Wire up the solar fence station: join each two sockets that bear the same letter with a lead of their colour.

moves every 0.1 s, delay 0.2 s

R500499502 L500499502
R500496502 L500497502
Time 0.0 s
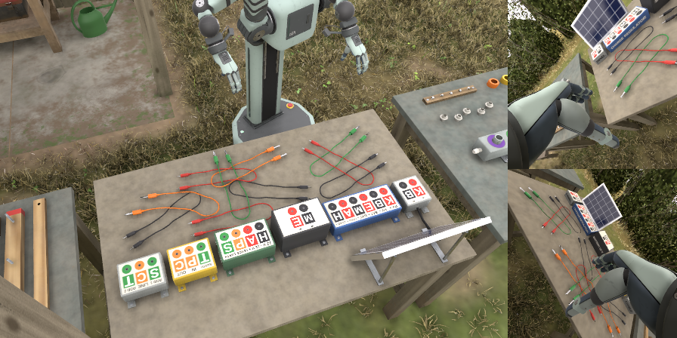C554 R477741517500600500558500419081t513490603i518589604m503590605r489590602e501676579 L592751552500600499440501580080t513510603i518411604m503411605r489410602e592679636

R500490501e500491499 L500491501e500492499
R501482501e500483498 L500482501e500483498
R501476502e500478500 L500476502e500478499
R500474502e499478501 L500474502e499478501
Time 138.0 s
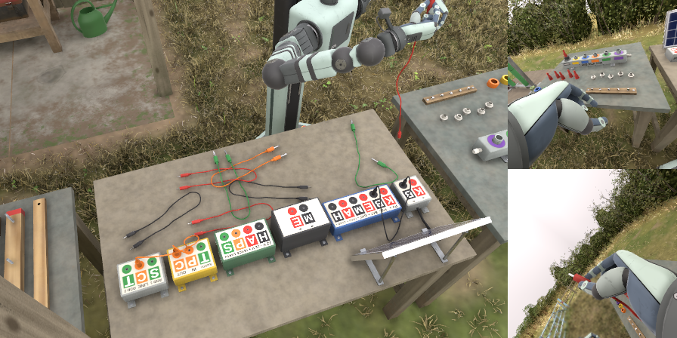C554 R611644480543470585589500455002t515528604i514547605m506538552r491536547e515700480 L685748611469584456418500557014t513480604i513442605m506463562r491466555e639660640

Ri502488495
hold
hold
hold
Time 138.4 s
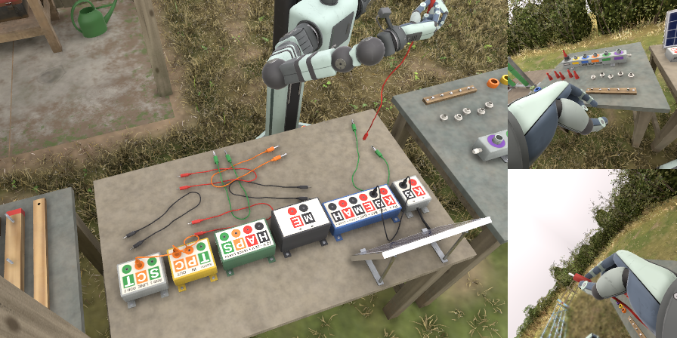C554 R611644480543470585589500455002t515529604i513548606m506538552r491536547e515701480 L685748610469584456418500557014t513480604i513442605m506463562r491466555e639660640

hold
hold
hold
Rt499511496i502488496
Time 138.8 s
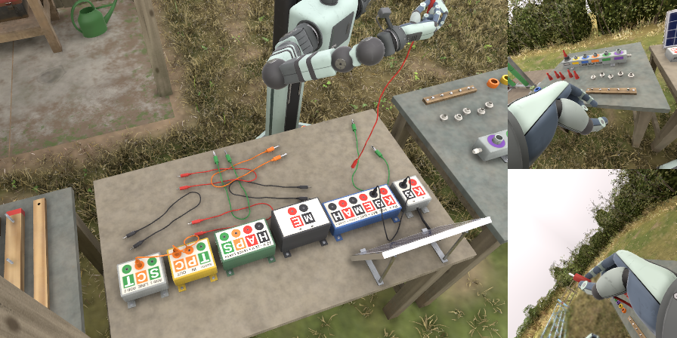C554 R611644480543470585589500455002t515529604i513548605m506538552r491536547e515701480 L685748611469584456418500557014t513480604i513442605m506463562r491466555e639660640

hold
hold
hold
hold
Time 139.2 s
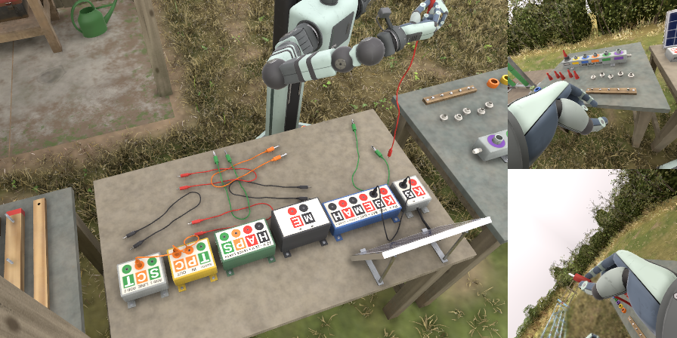C554 R611644480543470585589500455002t514529604i513548606m506538552r491536547e515701480 L685748611469584456418500557014t513480604i513442605m506463562r491466555e639660640

hold
hold
hold
hold
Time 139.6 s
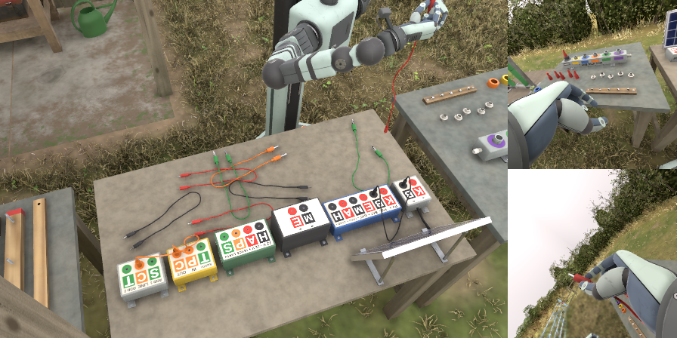C554 R611644480543470585589500455002t514529604i513548606m506538552r491536547e515701480 L685748611469584456418500557014t513480604i513442605m506463562r491466555e639660640

hold
hold
hold
hold
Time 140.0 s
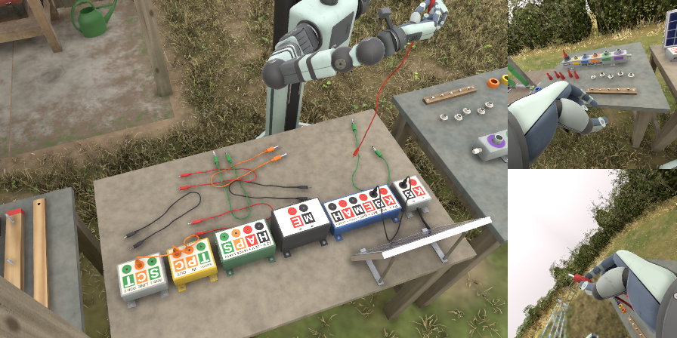C554 R611644480543470585589500455002t514529604i513548606m506538552r491536547e515701480 L685748611469584456418500557014t513480604i513442605m506463562r491466555e639660640

hold
hold
hold
hold
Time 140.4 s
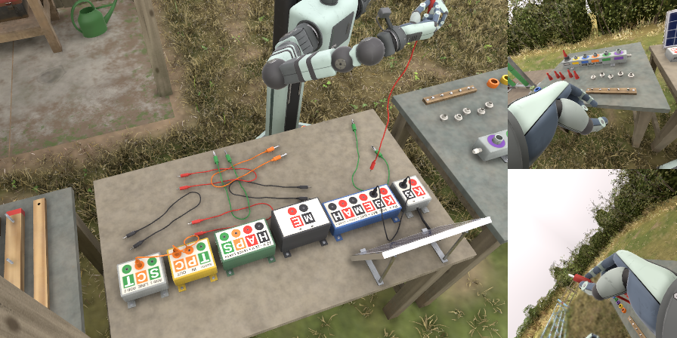C554 R611644480543470585589500455002t514529604i513548606m506538552r491536547e515701480 L685748611469584456418500557014t513480604i513442605m506463562r491466555e639660640

hold
hold
hold
hold
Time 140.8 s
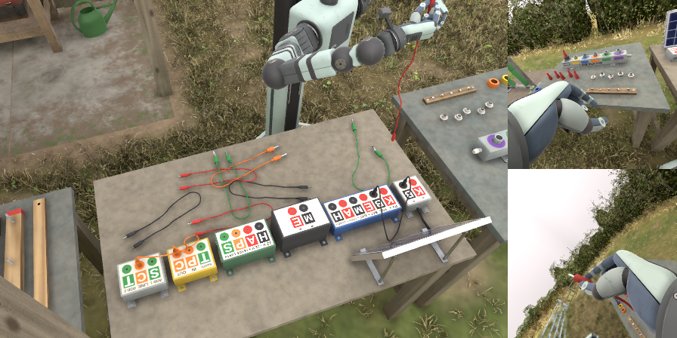C554 R611644480543470585589500455002t514529604i513548606m506538552r491536547e515701480 L685748611469584456418500557014t513480604i513442605m506463562r491466555e639660640

hold
hold
hold
hold
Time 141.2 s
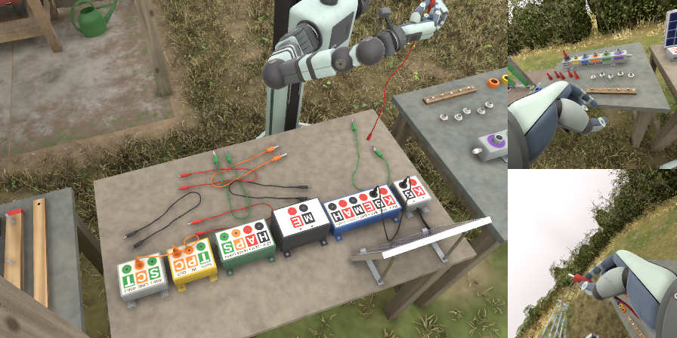C554 R611644480543470585589500455002t514529604i513548606m506538552r491536547e515701480 L685748611469584456418500557014t513480604i513442605m506463562r491466555e639660640

hold
hold
hold
hold
